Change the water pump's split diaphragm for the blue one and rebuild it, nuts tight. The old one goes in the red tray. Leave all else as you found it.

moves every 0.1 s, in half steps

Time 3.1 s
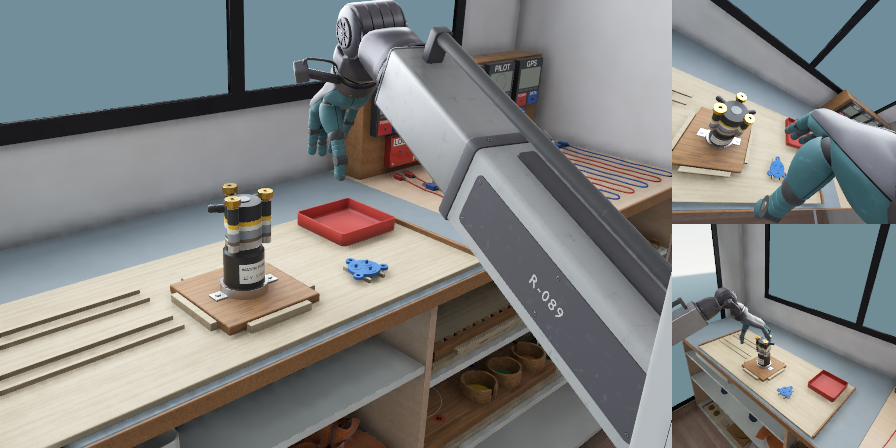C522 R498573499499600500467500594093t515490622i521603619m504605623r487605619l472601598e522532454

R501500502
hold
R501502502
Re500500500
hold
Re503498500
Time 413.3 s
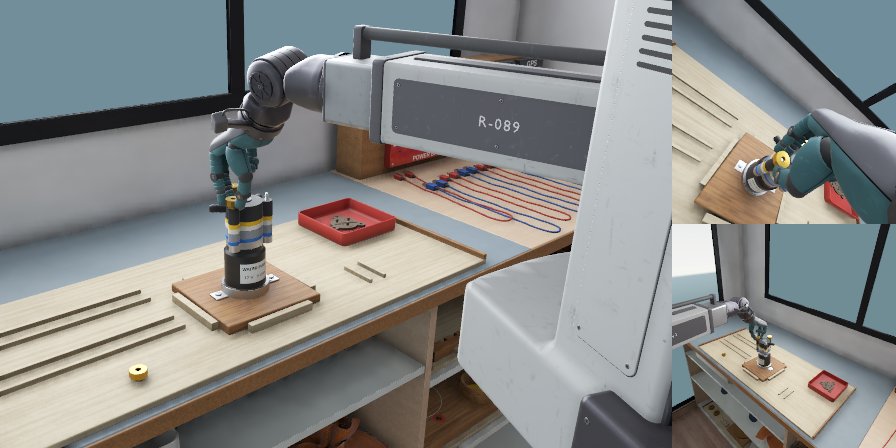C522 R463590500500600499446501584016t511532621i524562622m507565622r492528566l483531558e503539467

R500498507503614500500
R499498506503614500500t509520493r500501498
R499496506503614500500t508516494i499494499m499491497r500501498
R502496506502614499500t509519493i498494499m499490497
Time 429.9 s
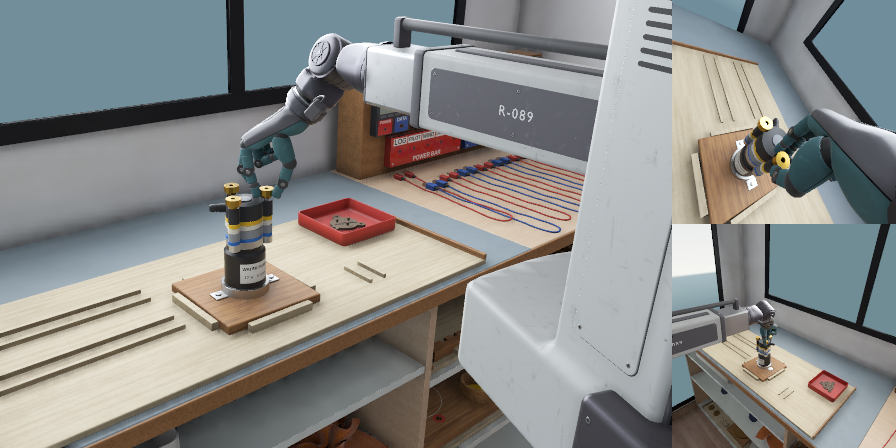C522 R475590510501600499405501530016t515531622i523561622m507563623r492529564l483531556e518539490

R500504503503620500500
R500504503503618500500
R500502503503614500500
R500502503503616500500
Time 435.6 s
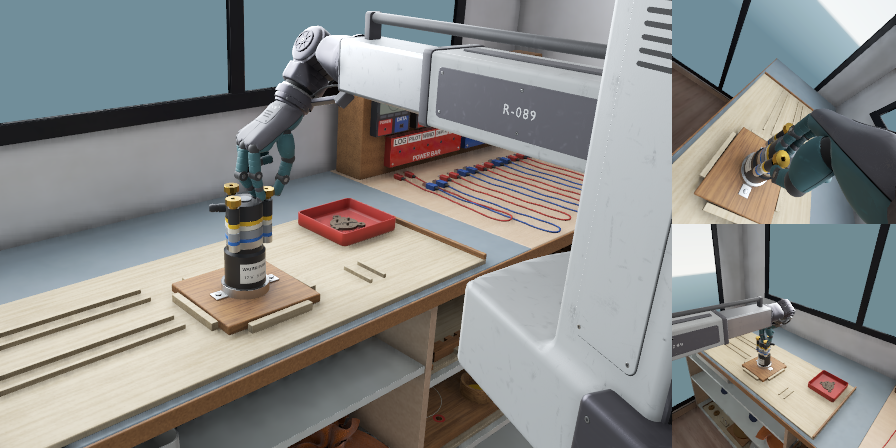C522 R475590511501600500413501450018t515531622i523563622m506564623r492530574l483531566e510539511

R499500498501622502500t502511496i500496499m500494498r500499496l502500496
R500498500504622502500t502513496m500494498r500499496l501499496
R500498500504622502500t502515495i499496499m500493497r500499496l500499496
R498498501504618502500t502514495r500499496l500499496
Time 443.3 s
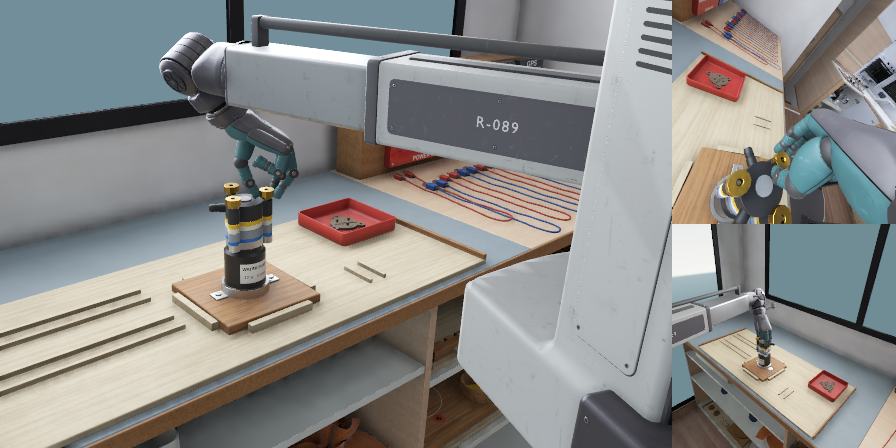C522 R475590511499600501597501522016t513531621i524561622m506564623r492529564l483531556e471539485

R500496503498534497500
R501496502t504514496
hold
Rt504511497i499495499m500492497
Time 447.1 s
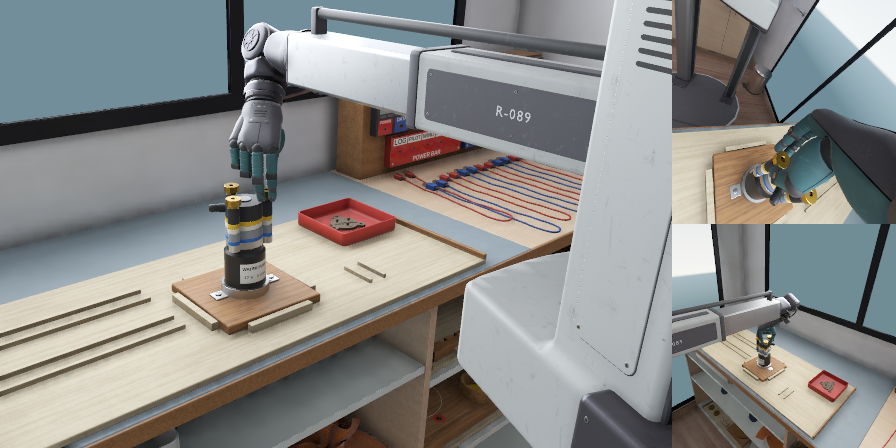C522 R475590511500600500492500400020t515530622i524564623m506566623r491531578l482532570e490539520

R501500502498510501500t501511496i499496499m500495498r500499496l501500497
R501500502498520501500t502515495i498493499m500493497l501499496
R503500500500558500500t501511497i499494499m500494498r500499496l502499496
R502500499503598500500t501508498i499495499m500495498r500499496l502499496
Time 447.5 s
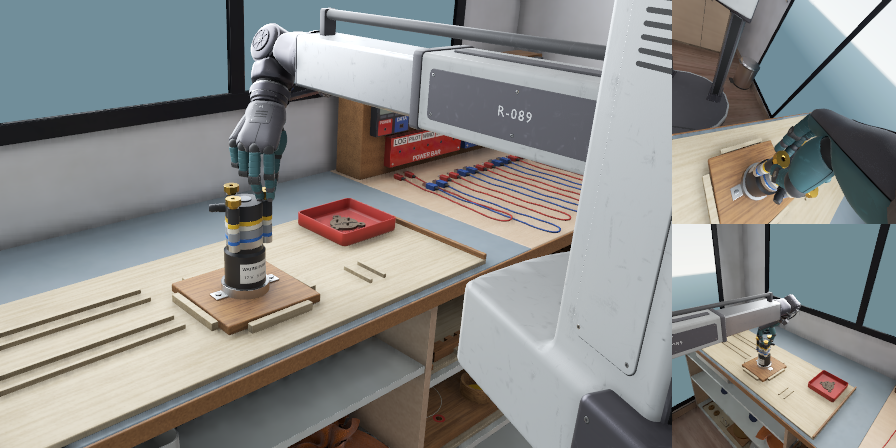C522 R475590511500600500471500404017t515532621i524563623m507565622r492530575l483531566e496539520

R502500499503616500500r500499496l501500496
R500500500501620502500t501510497i499495499m499494498r500499496l501499496
R498502501501622502500t501512496m499493498r500499496l501499496
R498500501501622502500i499494499r500499496
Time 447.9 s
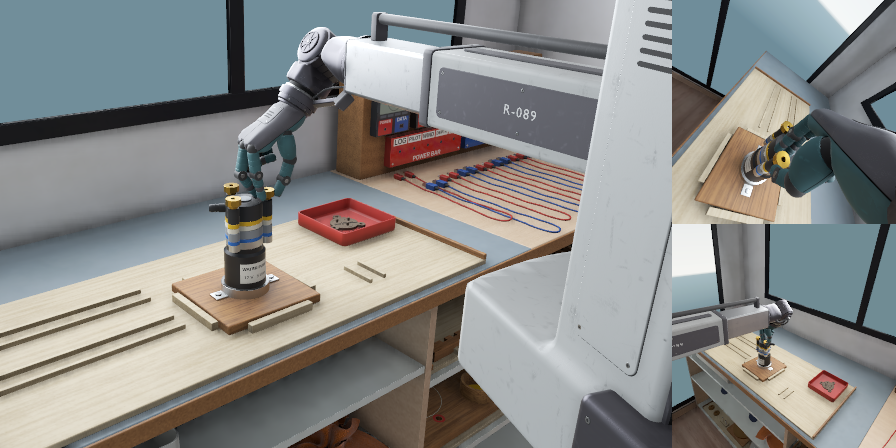C522 R475590510501600500408501460016t515532621i524562623m506564622r492529571l484530561e513539506

R498500501503620500500t501514496i499493499m500493498r500499496l500500498
R500502503504620502500r500499496
R500502503504618502500r500500496l500501499
R498500504503616500500
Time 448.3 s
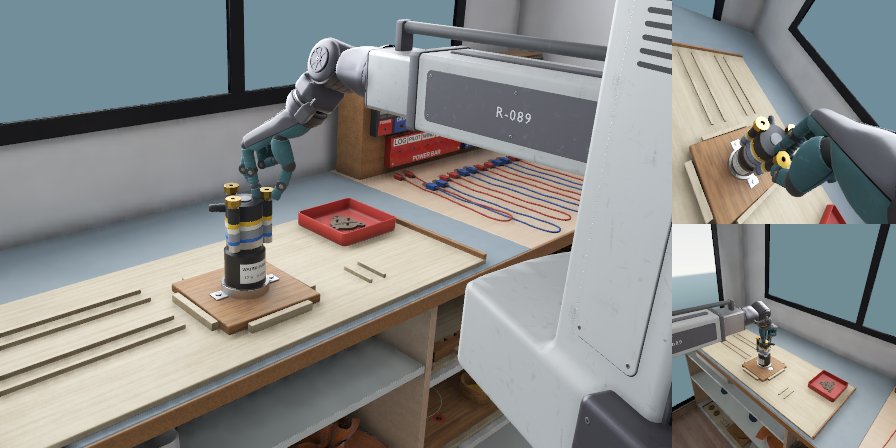C522 R475590510500600499411501545016t514532622i524561623m507565623r492528567l483530558e518539483

R499500506503616500500
R499500506503616500500t503514495m499492497r500500497l500501499
R501500504503618500500
R501498504502620499500
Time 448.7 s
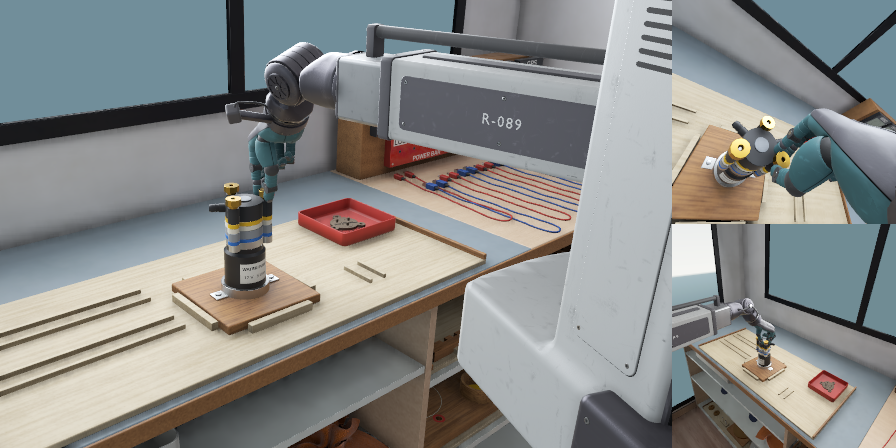C522 R474590510499600499474501597016t514532622i524561623m506564623r492528565l483531556e505539470

R502498506502620499500
R502498506502620499500
R502498506502622499500
R501498504500622497500
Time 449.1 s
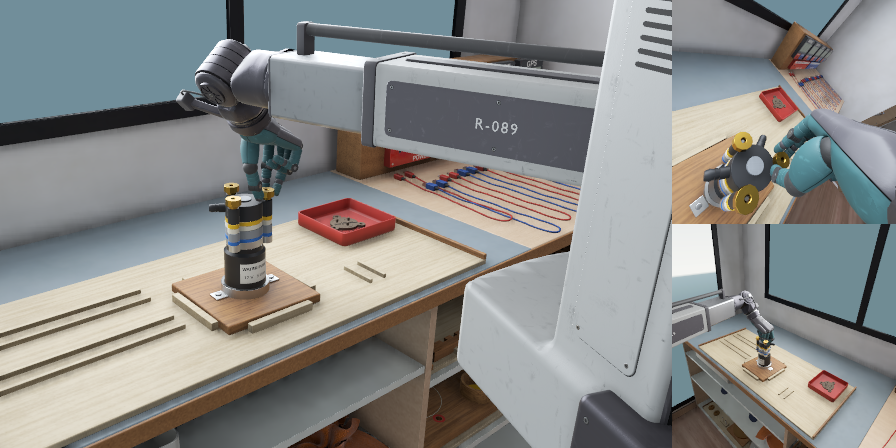C522 R474590511499600500557501582016t515531622i524561623m506564623r492528564l483531556e483539473

R502498503499622498500
R502498503497618500500
R502496503497580500500
R501496502499534498500
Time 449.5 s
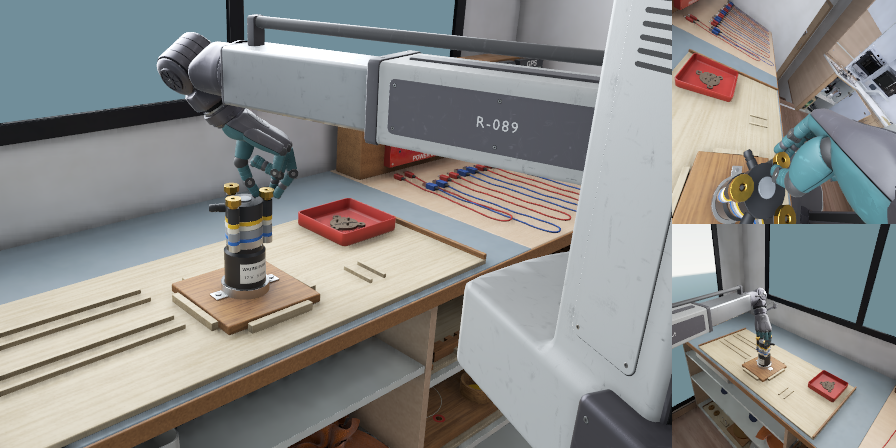C522 R475590511499600501598500519015t514532622i524561623m506565623r492528564l483531556e469539488

R503498500
Rt502510497i499497499m500494498r500501498
R501498502497500500500t502509497m500495498
hold
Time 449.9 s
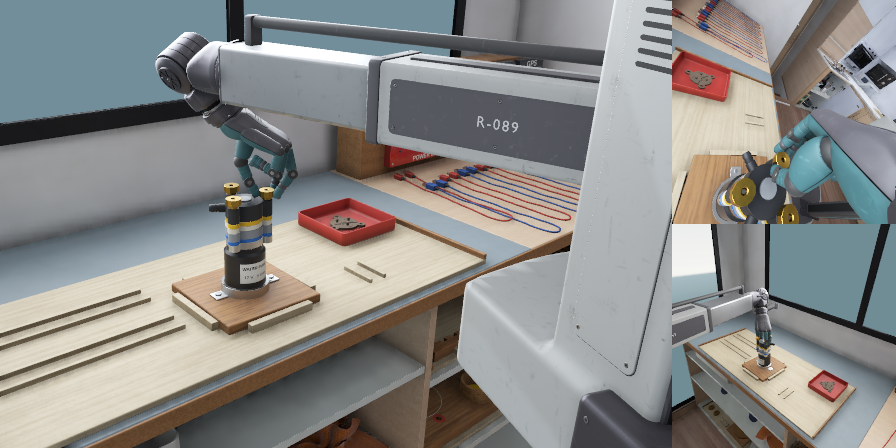C522 R475590511500600501599500515016t515532622i524561623m506565623r492529564l483531556e468539489

R501498502498498501500t501506499i500498500m500497499r500500499
R503498500500494500500t500501500i500499500m500499500r500499500
R501498502500474500500t500499500i500501500m500500499
R500498500498430501500m500501500
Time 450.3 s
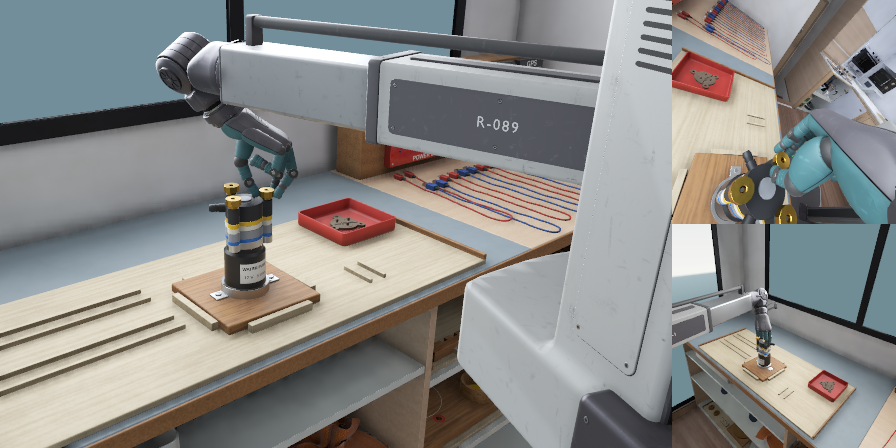C522 R475590511500600500597500523018t515530622i524562623m506565623r493528564l483531556e469539487

R500500500498394501500t500499499i500501500m500501500
R502500499500380500500i500501500m500501500
R502500499502378499500t499496500i500504500m500504500
R502500499500376500500t500496500i500506500r499501505l500499504
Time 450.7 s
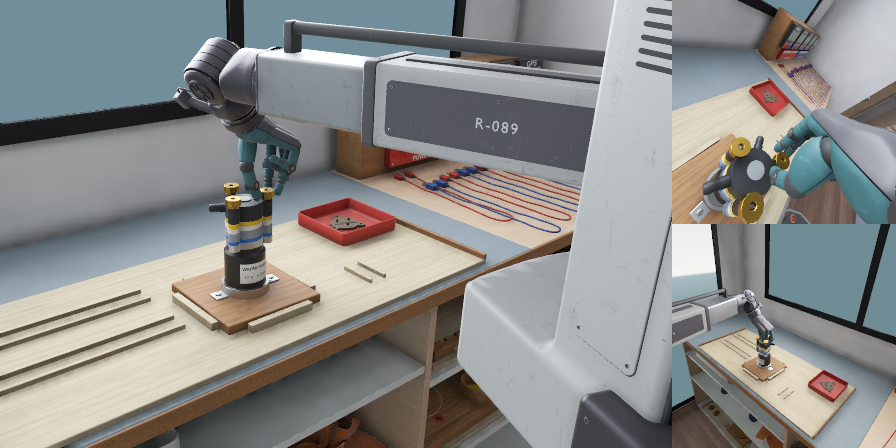C522 R474590511500600499550501587022t515529622i524564623m506567623r493528564l483531556e484539472

R502500499500376500500m500502500r499501506l500500509
R502500499500376503500t500499500r499502510l500499508
R503502500500378503500m500499500l500501508
R504500502500382503500t500501500r500502505
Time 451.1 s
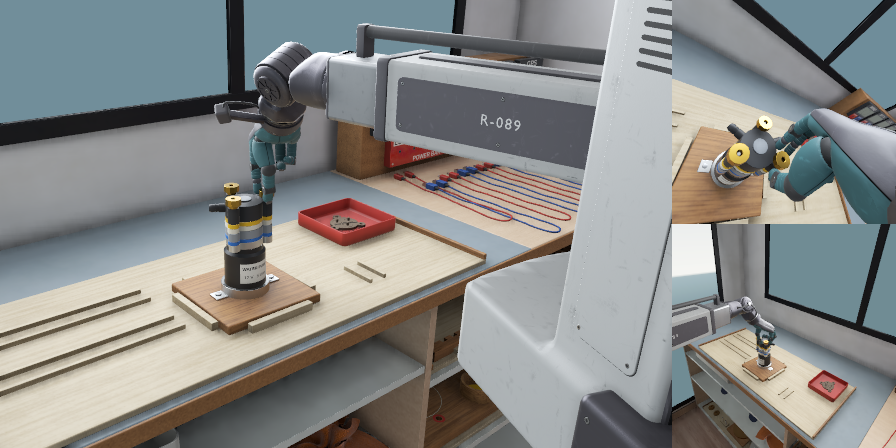C522 R474590510501600499464501593028t515526622i524569623m506569623r492530574l483530565e506539471

R504500502500386503500r500501503l500502505
R504500502500386503500r500501502l500501502
R502500503497384502500l500501502
R501498502497380502500l500500502
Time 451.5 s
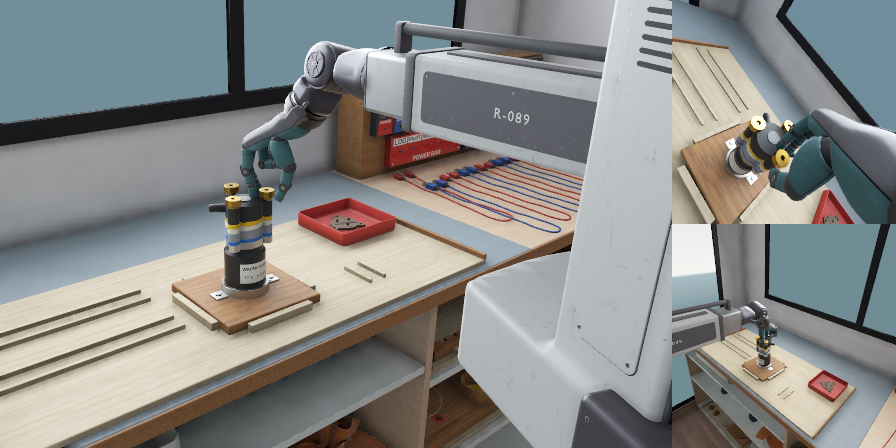C522 R475590511501600500407501536026t515526622i523567623m506569623r492531577l482532569e518539485

R501498502497378502500r500500501l500500502
R502500503497378502500
R504500505496376501500
R504498505497378500500
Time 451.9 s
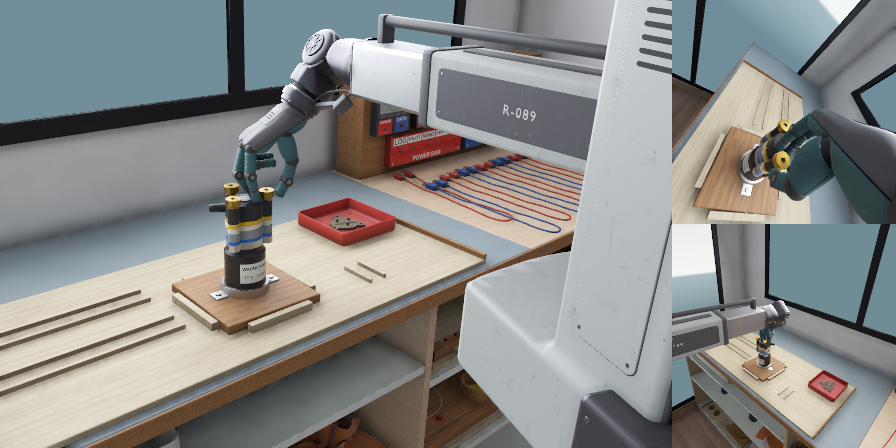C522 R475590510500600501413500450026t515526622i524568623m506568623r492531578l482532570e512539507

R504498505497378500500
R504500505498378497500
R502500506498384497500
R501498504498428497500
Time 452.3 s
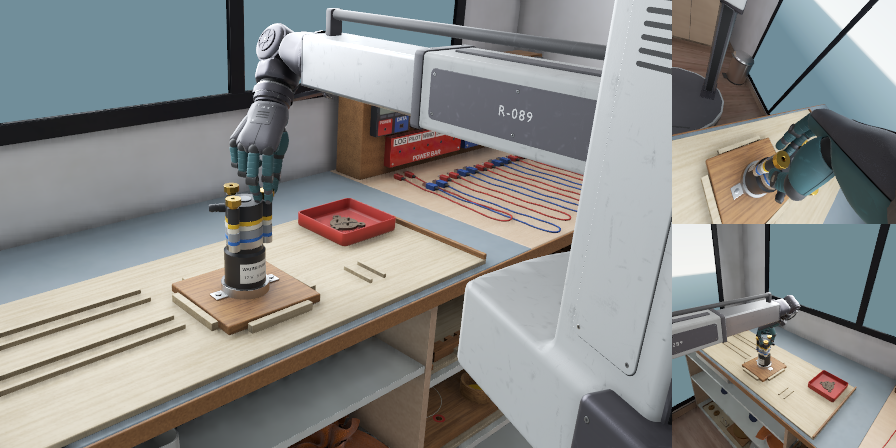C522 R475590511499600501482501402027t515526622i524569623m506569623r492531579l482532570e493539520

R501498502498472497500
hold
hold
R501500502500502500500t500501500i500499500m500498500
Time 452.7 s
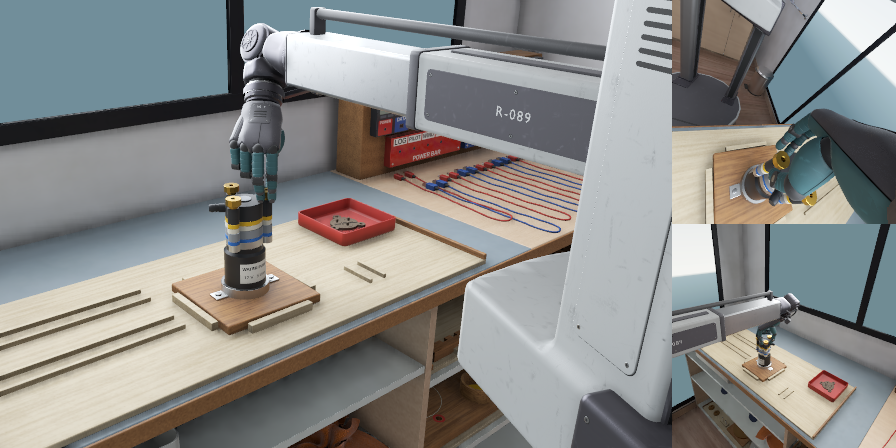C522 R475590511500600500495500400027t515526622i524569623m506569623r492531579l482532570e489539520

Rt500504500i500496500m500495500
R501500502500502500500m500495500
R501500502500504500500t500504500i500496500m500495500
R501500502500506500500t500504500i500496499m500500499
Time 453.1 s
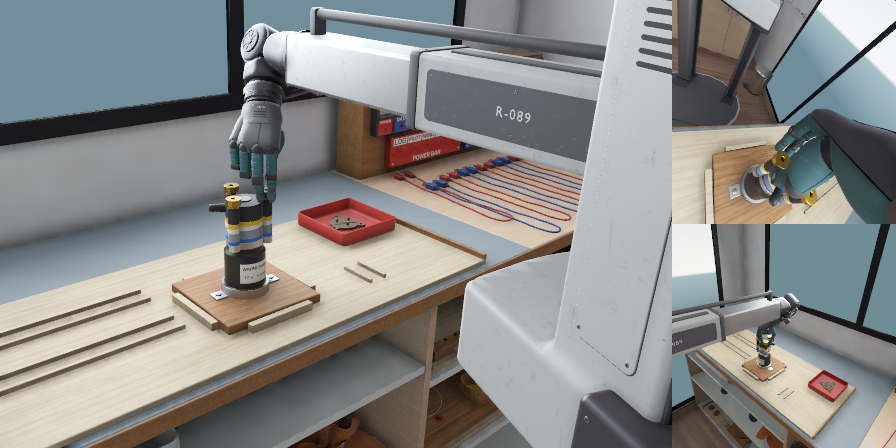C522 R475590511500600500493500400020t515530622i524565623m506565624r492531579l482532570e490539520

R504500502500508500500t500499500i500498500m500498499
R504500502500510500500t500505498m500495498r500500498l500500499
R501498502500522500500t501509497i499497500m500492498r500499496l501499497
R501500502500558500500t501508498m500494498l502499496
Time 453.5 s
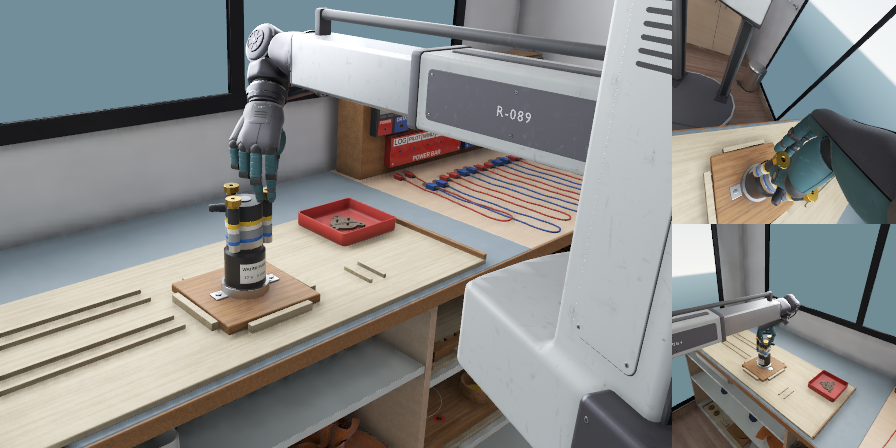C522 R475590511500600500483500401018t515531621i524563623m506565623r492531577l482532569e492539520

R503500500500596500500t501506498m500494498r500499496l502499496
R502500499501616502500t501507498i499496499m500493498r500499496l502499496
R502500499501622502500t501509498r500499496l501499496
R500500500501620502500t501511497i499495499m500492498r500499496l501499496
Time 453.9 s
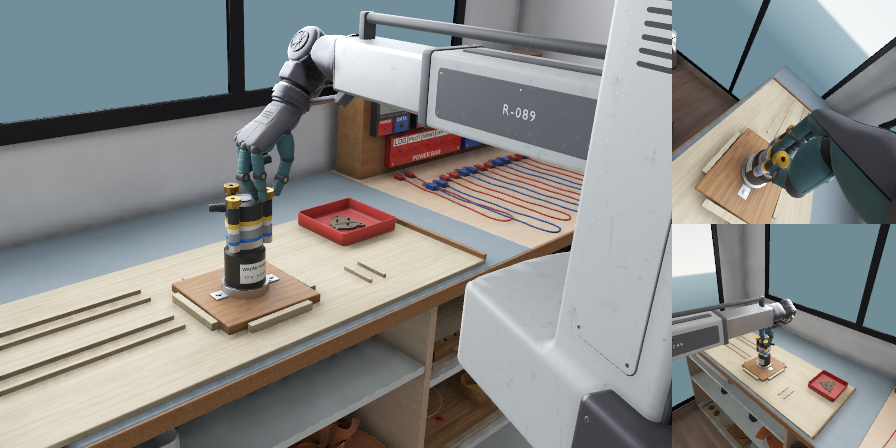C522 R475590510501600500419500441017t515531622i524562623m506564623r492530573l484530564e510539511

R500500500503620500500t502513496i499495499m500492497r500499496
R500500500503622500500t502514495i499494498m500491496r500499496l500500497
R498500501503622500500r500499496
R498500501504620502500r500499496
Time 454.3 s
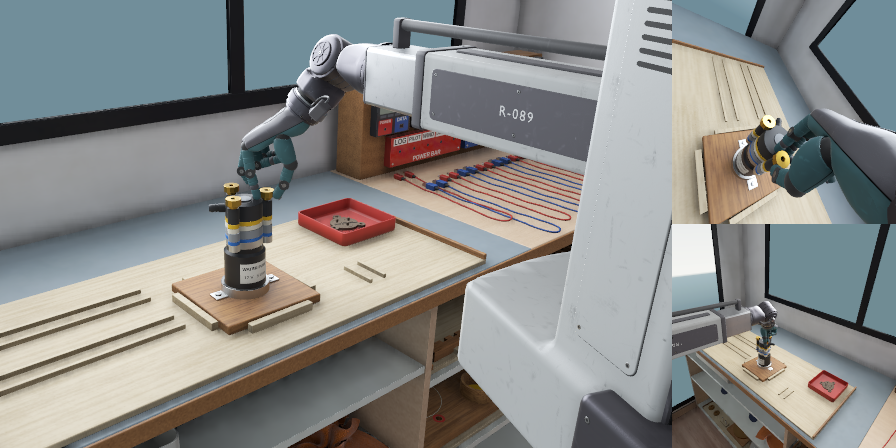C522 R475590510501600499403502525016t515531622i524562622m507564623r492528569l484530560e518539489

R500500503504616502500m499491497r500500496l500501499
R500498503503616500500
R500498503504616499500
R498498504504616499500i499494499r500500497l500501499
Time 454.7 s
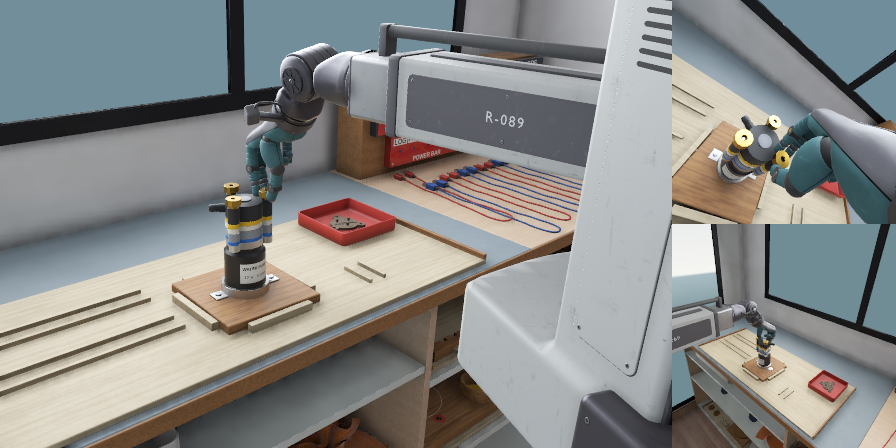C522 R475590510500600498454501589016t515532621i524562622m506564623r492528566l483530558e509539472

R498496504504620499500
R499496506504622499500
R499496506502622499500
R502496506502620499500
